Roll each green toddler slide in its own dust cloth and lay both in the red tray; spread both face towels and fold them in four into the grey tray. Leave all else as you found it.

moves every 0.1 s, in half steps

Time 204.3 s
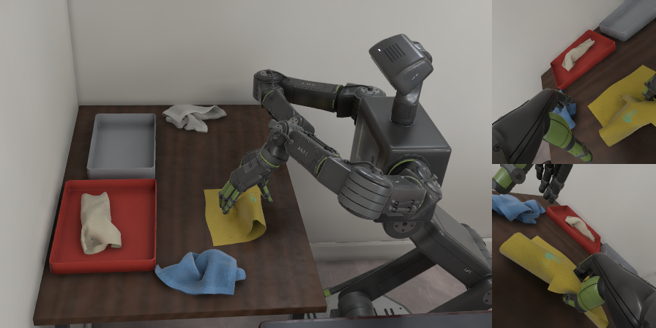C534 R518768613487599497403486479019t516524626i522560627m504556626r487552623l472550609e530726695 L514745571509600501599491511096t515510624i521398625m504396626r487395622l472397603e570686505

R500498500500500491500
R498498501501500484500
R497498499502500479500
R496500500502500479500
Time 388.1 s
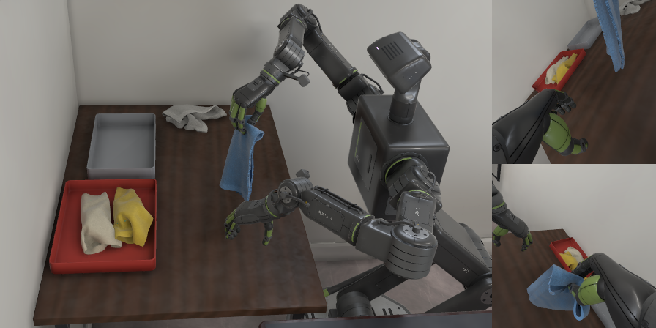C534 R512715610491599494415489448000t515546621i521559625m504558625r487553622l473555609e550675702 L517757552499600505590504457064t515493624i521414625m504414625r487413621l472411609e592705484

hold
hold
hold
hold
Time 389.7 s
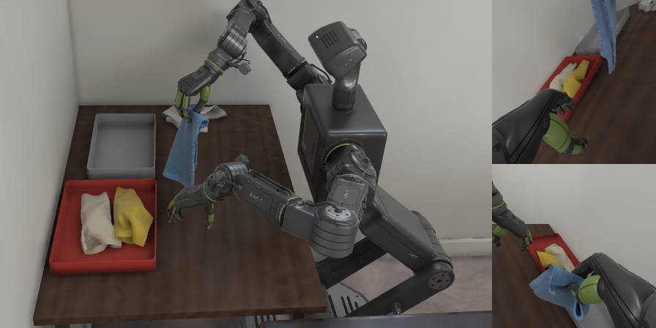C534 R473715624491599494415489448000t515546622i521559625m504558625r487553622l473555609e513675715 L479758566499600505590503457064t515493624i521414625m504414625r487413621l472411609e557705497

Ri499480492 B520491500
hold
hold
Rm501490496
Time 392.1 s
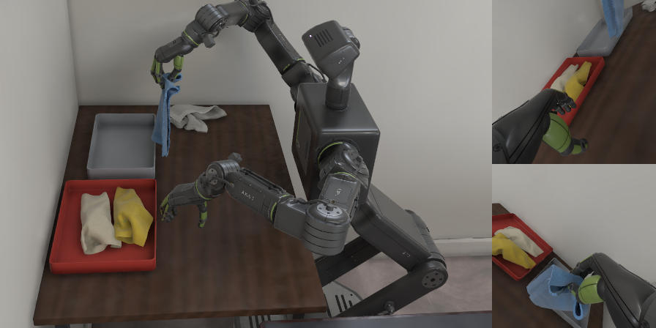C534 R453710662490599497403489476000t516546622i524558626m504557625r487552622l473553609e517683734 L476757567499600505590504457064t515493624i521414625m504414625r487413621l472411609e552705499

R473498561501510502500m500490495e510518522
R473498561500510500500e509516520
R472500559500510500500e510514517
R472500559500512500500
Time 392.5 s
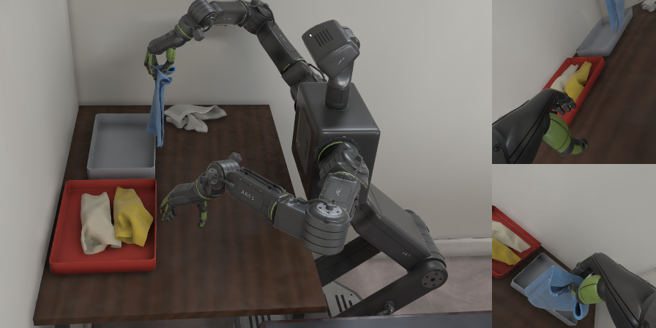C534 R448710673490599498402489483000t516546622i524558626m503557625r487552622l473553609e520687739 L476757567499600505590504457064t515493624i521414625m504414625r487413621l472411609e552705498

R474498558500512500500
R474498558500510500500
R472500559501510502500
R472502559501510502500
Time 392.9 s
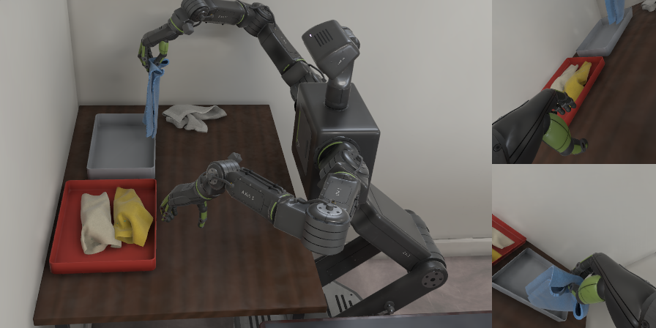C534 R440711688489599499401489492000t516546622i524558626m503557625r487552622l473553609e521690742 L476757567499600505590504457064t515493624i521414625m504414625r487413621l472411609e552705499

R473502556500510500500
R478500548500510500500
R485498533
R494498516
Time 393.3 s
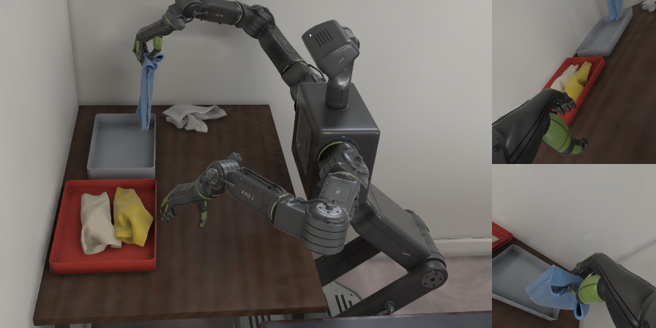C534 R436712697490599499401490497000t516546622i524558626m503557625r487552622l473553609e521692743 L476757567499600505590503457064t515493624i521414625m504414625r487413621l472411609e552705499

R502498504
R502498499500502500500
hold
hold
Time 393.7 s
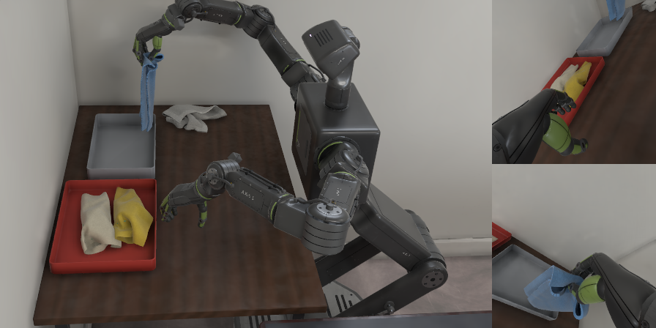C534 R436712697490599499401490498000t516546622i524558626m503557625r487552622l473553609e521692743 L476757567499600505590503457064t515493624i521414625m504414625r487413621l472411609e552705499

hold
hold
R504496498
hold
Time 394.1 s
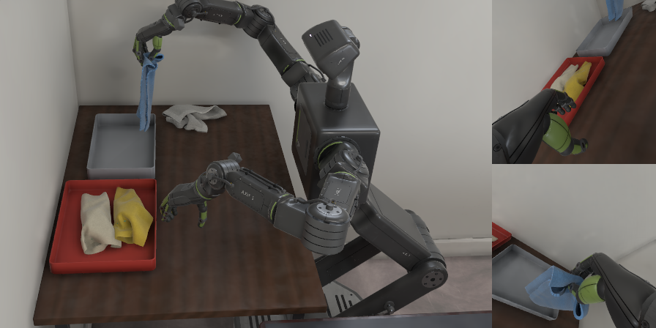C534 R436712697490599499401490498000t516546622i524558626m503557625r487552622l473553609e521692743 L476757567499600505590503457064t515493624i521414625m504414625r487413621l472411609e552705499

hold
hold
hold
hold
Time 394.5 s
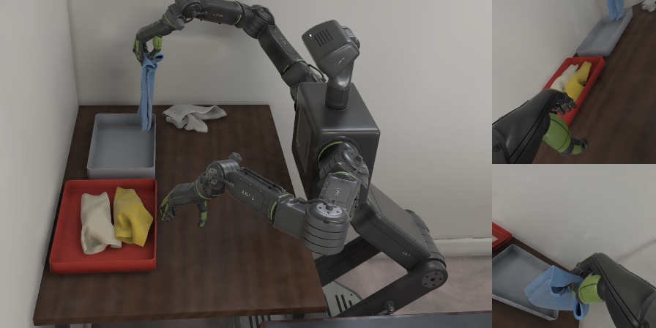C534 R436711697490599499401490498000t516546622i524558626m503557625r487552622l473553609e521692743 L476757567499600505590503457064t515493624i521414625m504414625r487413621l472411609e552705499

hold
hold
hold
hold
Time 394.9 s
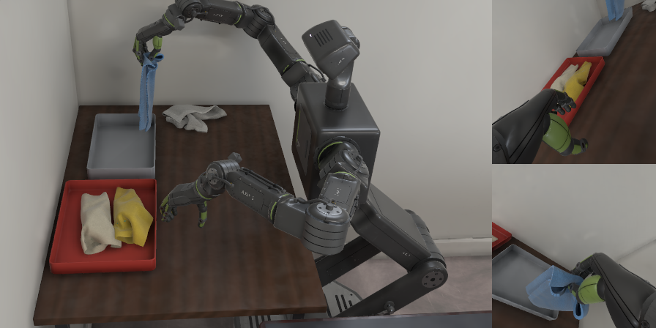C534 R436711697490599499401490498000t516546622i524558626m503557625r487552622l473553609e521692743 L476757567499600505590503457064t515493624i521414625m504414625r487413621l472411609e552705499

hold
hold
hold
hold
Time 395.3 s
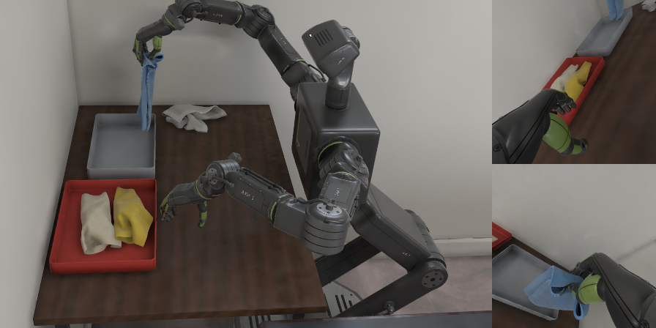C534 R436712697490599499401490498000t516546622i524558626m503557625r487552622l473553609e521692743 L476757567499600505590503457064t515493624i521414625m504414625r487413621l472411609e552705499

hold
hold
hold
hold
hold
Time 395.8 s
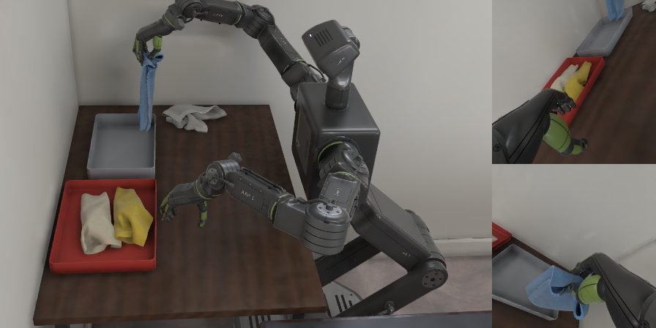C534 R436712697490599499401490498000t516546622i524558626m503557625r487552622l473553609e521692743 L476757567499600505590503457064t515493624i521414625m504414625r487413621l472411609e552705499

R501506506
R500516513501500497500
R496528520
R491534519500500496500e503512507
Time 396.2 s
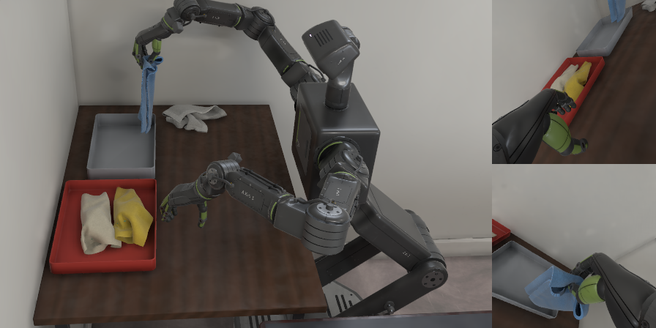C534 R435715700491600500400491498000t516546622i524558626m503557625r487552622l473553609e522694744 L476757567499600505590504457064t515493624i521414625m504414625r487413621l472411609e552705499

R488536512500500496500e499508503
R485536505500498496500e492506497
R478536499500498496500
R472534495500498496500
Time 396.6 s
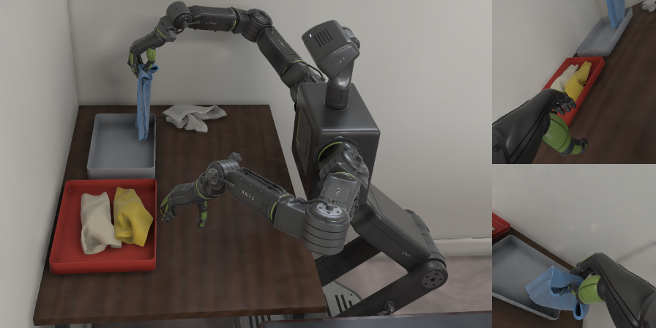C534 R430725701495600500400495497000t516546622i524558626m503557625r487552622l473553609e520696744 L476757567499600505590503457064t515493624i521414625m504414625r487413621l472411609e552705499

R472532495500498496500
R472532495500498496500
R470530496500498496500
R469530494500498496500
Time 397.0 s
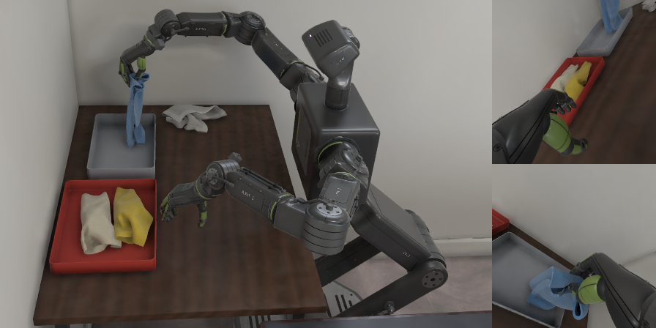C534 R424731700499600500400499495000t516546622i524558626m503557625r487552622l473553609e514697740 L476757567499600505590503457064t515493624i521414625m504414625r487413621l472411609e552705499

R469530494500498496500
R469530494
R469528494501498497500
R469528494500496496500
